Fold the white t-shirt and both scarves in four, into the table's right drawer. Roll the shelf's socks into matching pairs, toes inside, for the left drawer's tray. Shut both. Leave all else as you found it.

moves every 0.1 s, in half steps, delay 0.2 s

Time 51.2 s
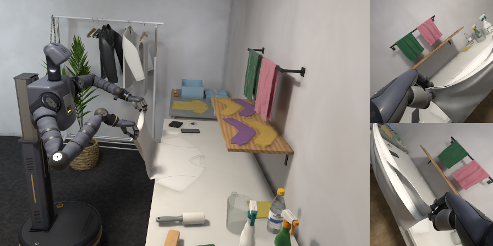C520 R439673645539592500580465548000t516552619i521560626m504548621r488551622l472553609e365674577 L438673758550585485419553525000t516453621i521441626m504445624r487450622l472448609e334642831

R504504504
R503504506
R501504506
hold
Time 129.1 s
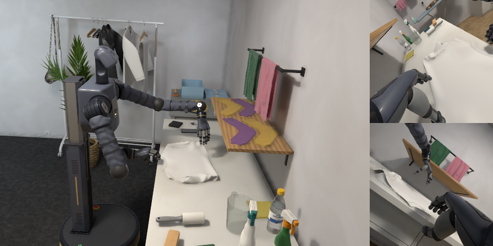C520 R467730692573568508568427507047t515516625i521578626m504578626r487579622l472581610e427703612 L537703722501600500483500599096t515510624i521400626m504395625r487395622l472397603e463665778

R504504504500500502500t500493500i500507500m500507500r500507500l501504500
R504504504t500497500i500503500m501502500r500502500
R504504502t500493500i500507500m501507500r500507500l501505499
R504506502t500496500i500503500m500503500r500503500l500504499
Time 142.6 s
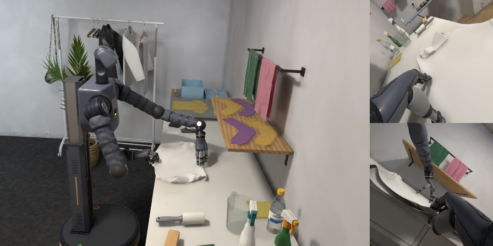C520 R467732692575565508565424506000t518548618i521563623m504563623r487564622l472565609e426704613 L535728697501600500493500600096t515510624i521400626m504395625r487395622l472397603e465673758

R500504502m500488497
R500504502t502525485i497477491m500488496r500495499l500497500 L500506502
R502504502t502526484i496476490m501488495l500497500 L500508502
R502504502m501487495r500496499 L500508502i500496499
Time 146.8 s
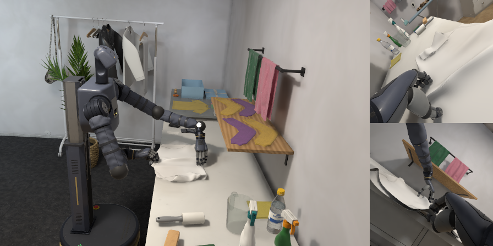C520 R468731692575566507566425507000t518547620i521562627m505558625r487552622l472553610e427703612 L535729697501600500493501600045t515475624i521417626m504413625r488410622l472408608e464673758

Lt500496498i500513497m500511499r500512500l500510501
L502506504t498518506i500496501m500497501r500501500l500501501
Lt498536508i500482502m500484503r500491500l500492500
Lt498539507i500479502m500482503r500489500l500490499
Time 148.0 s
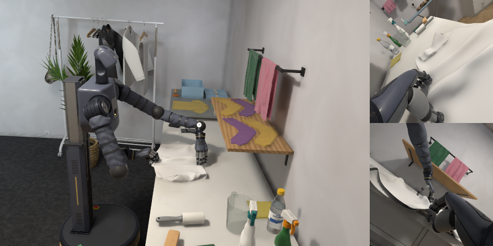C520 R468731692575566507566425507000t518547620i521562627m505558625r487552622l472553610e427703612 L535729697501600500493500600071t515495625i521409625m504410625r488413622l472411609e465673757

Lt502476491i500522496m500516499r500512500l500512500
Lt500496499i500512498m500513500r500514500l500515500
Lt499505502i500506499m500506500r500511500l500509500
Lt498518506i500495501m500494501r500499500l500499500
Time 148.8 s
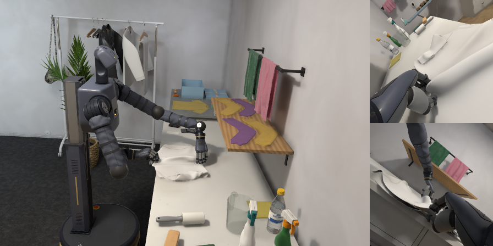C520 R468731692575566507566425507000t518547620i521562627m505558625r487552622l472553610e427703612 L535729697501600500493500600034t516475624i521428625m504424625r488422622l472420610e465673757

Lt500512499i500489499
Lt500505499i501495499m499497500r500501500l499500500
Rr501494497 Lt500490500i500505500m500502500r500504500l500503500
Lt502468498i500518500m500508500
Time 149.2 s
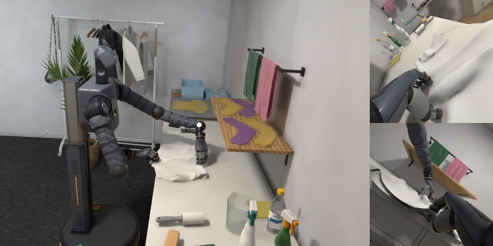C520 R468731692575566507566425507000t518547620i521562627m505558625r487552622l472553610e427703612 L535729697501600500493500600070t515497624i521412625m504413625r487416621l472414609e464673758

Lt503452490i499527497m500513498
Lt504454485i499528495m500515498r500504500l500504500
Lt503470488i500523495m500515498r500510500l500511500
Lt501492498i500513498m500512500r500514500l500514500
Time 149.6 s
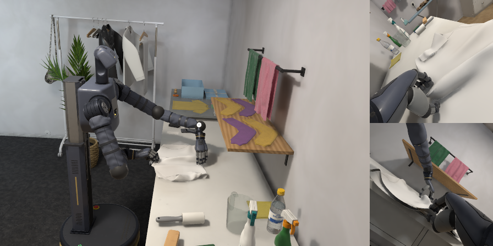C520 R468731692575566507566425507000t518547620i521562627m505558625r487552622l472553610e427703612 L535729697501600500493500600021t517462620i520430624m504423624r488420621l472417609e464673757

Lt500498501i500511498m500507500l500511500
Lt499506503i500505499m500499501r500503500l500502500
Lt498520506i500494501m500491502r500494500l500493500
Lt498528506i500487501m500488502r500489500l500489500
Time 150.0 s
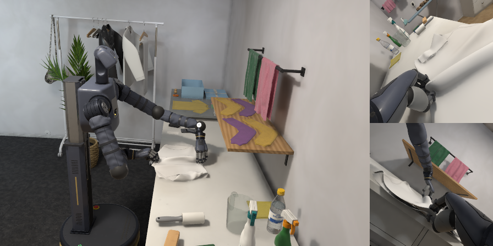C520 R468731692575566507566425507000t518547620i521562627m505558625r487552622l472553610e427703612 L535729697501600500493500600003t517454618i521436624m504436623r488433621l472431609e465673757

Lt499527505i500485502
Lt499521502i500486502m500493501
Lt500514500i501489501m500496501
Lm500497500
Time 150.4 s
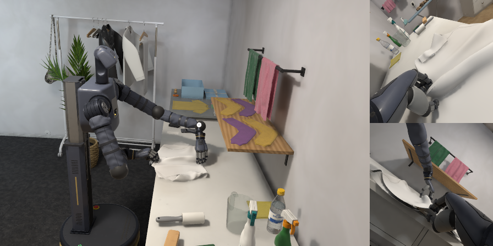C520 R468731692575566507566425507000t518547620i521562627m505558625r487552622l472553610e427703612 L535729697501600500493500600041t515481625i521427625m504424625r487423621l472421609e465673758

Lt500496500i501496500m500501500r500502500l500502500
Lt501482498i500507499m500504499r500506500l500506500
Lt502465493i499517497m500509498
Lt504454484i499525494m500513497
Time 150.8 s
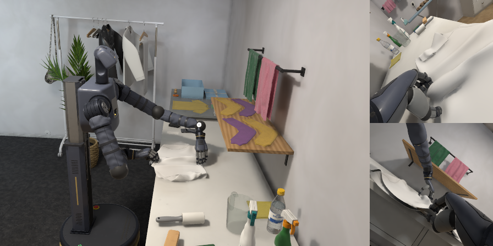C520 R468731692575566507566425507000t518547620i521562627m505558625r487552621l472553610e427703612 L535729697501600500493500600052t515488625i521421625m504421625r487423621l472421609e465673758

Lt504462484i499524494m500513497r500504500l500504500
L500504502t502483493i500514497r500507500l500506500
Lt501492497i500512497r500507500l500507500
Lt500500501i500507499m500500501r500503500l500503500
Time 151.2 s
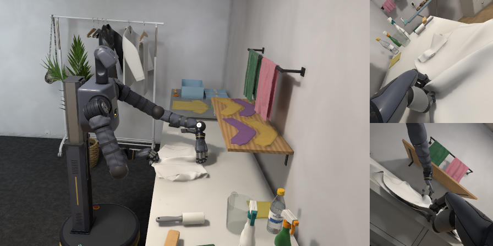C520 R468731692575566507566425507000t518547620i521562627m505558625r487552621l472553610e427703612 L535730697501600500493500600002t517453617i521436623m504435622r488429621l472428609e464673757

Lt499513505i500499501m500496503r500497500l500498500
Lt498522506i500494501m500494502r500495500l500495500
Lt499522505i500492501m500494502
Li500492502r500498500
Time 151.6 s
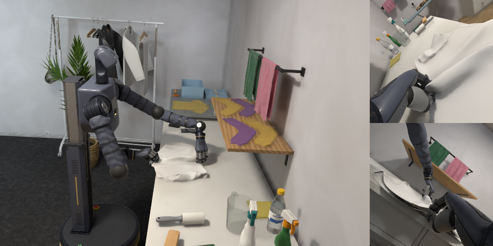C520 R468731692575566507566425507000t518547620i521562627m505558625r487552621l472553610e427703612 L535729697501600500493500600010t516460621i521437624m504434624r487433621l472431609e465673757

Lt500509501i500493501r500499500
Li500494501
Lt500499500i500498500r500504500l501503500
Lt501486498i500505499m500503499r500506500l501506500
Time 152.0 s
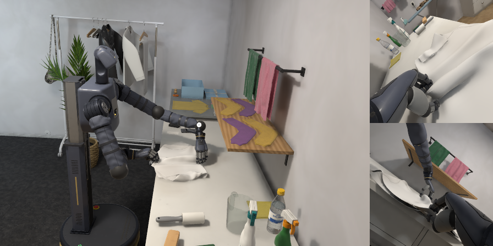C520 R468731692575566507566425507000t518547620i521562627m505558625r487552621l472553610e427703612 L535729697501600500493500600034t515479624i521431625m504430625r487430622l472428609e465673758

L500506502t502472493i500513497m500506498
Lt504462485i499520494m500510496l500503500
Lt504466483i499520493m500510496r500502500l500502500
Lt503480490i499515495m500507498r500503500l500503500
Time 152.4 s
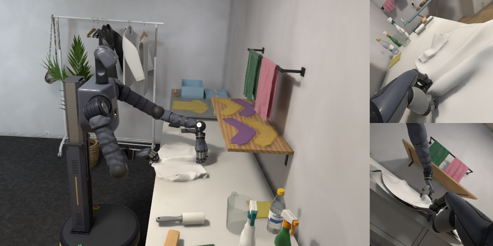C520 R468731692575566507566425507000t518547620i521562627m505558625r487552621l472553610e427703612 L535729697501600500493500600011t516462621i521437624m504434624r487435622l473433609e465673757

Lr500503500
Lt503481491i500516495m500505500r500503500l500503500
Lt503478488i500518494m501507499r500503500l500503500
Lt504477488i500519493m501508498r500503500l500503500
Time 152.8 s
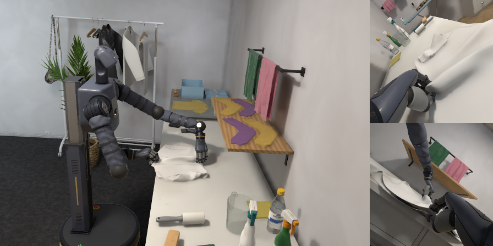C520 R468731692575566507566425507000t518547620i521562627m505558625r487552621l472553610e427703612 L535729697501600500493500600002t516456619i520438624m504439623r487438622l473436609e465673757

Lt504474485i499521492m501509497r500503500l500503500
Lt504472483i499523491m500510496r500503500
Lt504471483l500502500
Lt504470482i497524490m500511496r500502500l500502500
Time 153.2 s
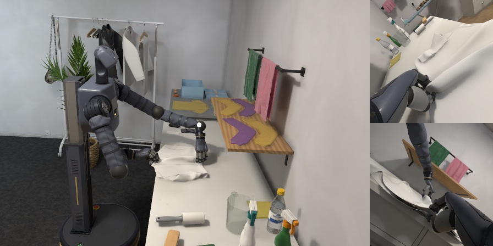C520 R468731692575566507566425507000t518547620i521562627m505558625r487552621l472553610e427703612 L535729697501600500493500600001t517455620i522439624m504440624r487442622l473440609e465673758

Lt504470482r500502500l500502500
Lt504470481i490521491m501512495r500502500l500502500
Li490521491m501512495r500502500l500502500
Lt504469481i490522491m501513495r500502500l500502500
Li492524490
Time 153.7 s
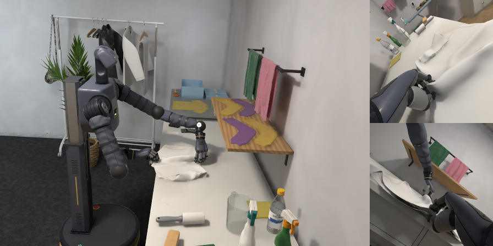C520 R468731692575566507566425507000t518547620i521562627m505558625r487552621l472553610e427703613 L535729697501600500492500600000t517454620i530441625m504440624r487444622l473443609e465673758

Li499527488r500502500l500501500
Lt507468480l500501500
Li501528487m500513494l500502500
Lr500501500
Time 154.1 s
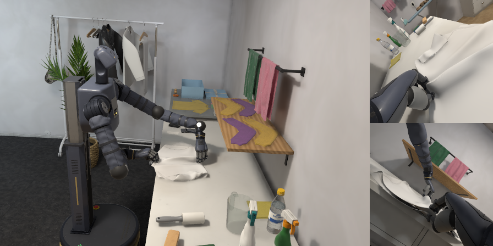C520 R468731692575566507566425507000t518547620i521562627m505558625r487552621l472553610e427703613 L535729697501600500493500600000t515454620i519439626m505442625r487447622l472444609e465673758

Li500529487
hold
Lt507467479
hold
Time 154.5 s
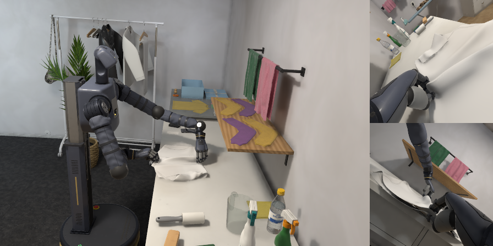C520 R468731692575566507566425507000t518547620i521562627m505558625r487552621l472553610e427703612 L535729697501600500493500600000t515454621i521439626m503442625r487448622l472446609e465673758

R502504502 L498506502m502513494r500501500
R502488502 L498496502
R502468502 L498484502l500501500
R504454502e512480461 L500472502i498529486
R504452502e514478463 L500468502
R502452502e512480463 L500468502
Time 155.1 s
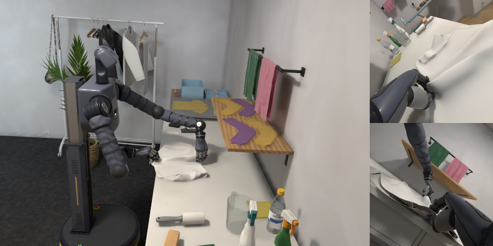C520 R468726692575566507566425507000t518547620i521563627m505557625r487551621l472553610e428703612 L535727697501600500493500600000t515453621i521439626m505442625r487449622l472447609e465673759

R502454504 L500470502
R504454504 L500468502
R502454504 L500468502
R500470502 L498480502
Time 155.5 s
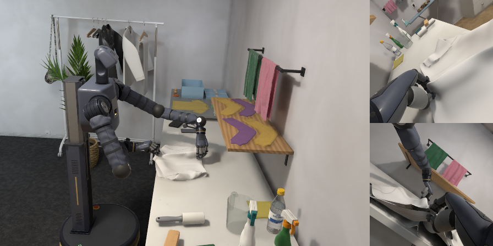C520 R469715692575566507566425507000t518547620i521563627m505557625r487551621l472553610e431701612 L535719697501600500493500600000t516453621i522439626m505442625r487449622l472447609e465671761

R500490502
R502502502500500498500
hold
hold
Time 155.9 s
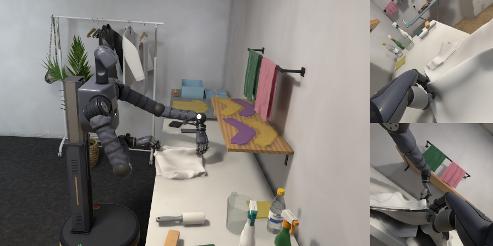C520 R469709692575566507566425507000t518547620i521563627m505557625r487550621l472553610e431701612 L535715697501600500493500600000t516453621i522439626m505442625r487449622l472447609e466670762

L500502502
hold
hold
hold
hold
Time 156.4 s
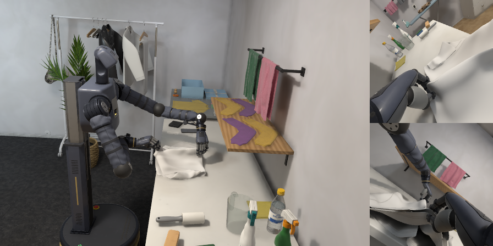C520 R469709692575566508565425507000t518547620i521563627m505557625r487550621l472553610e431701612 L535715697501600500493500600000t516453621i522439626m505442625r487449622l472447609e466670762

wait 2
R497518506 L498512502
R495534508500500498500e493492467 L494520503
R495542510500500496500 L492526503
R497540508501500494500 L494524503e504498478
R495540508 L494524501e506496478
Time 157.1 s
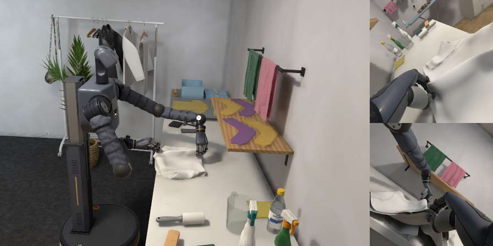C520 R468715693576564508564424506000t518547620i521563627m505557625r487550621l472553610e431702613 L534718697501600500493500600000t516453621i522439626m505442625r487449622l472447609e465672762

R495538508500500496500i498470486 L494522501
R497528508t501523487i498475490m499490495r501498499l500501500 L496516502
R501514506t498504499i499487496m499497498r500505500l500505500
R504506504t497489504i501496499m499502500r500509501l500507500
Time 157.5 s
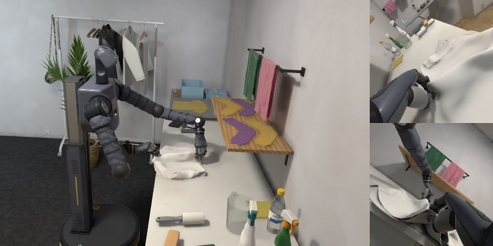C520 R468721694578562508562422506000t518547620i520563627m505557625r487550621l472554610e429703614 L533722697501600500493500600000t516453621i522439626m505442625r487449622l472447609e464672763

R504506502t498485504i503498499m500504500r500511501l499508500
R504506504t497483504i502500499m500505500r500509500l500506500
R504506504t499490501m500503500r500504500
R504506504t500495500i501505500m500504500r500504500l501505500
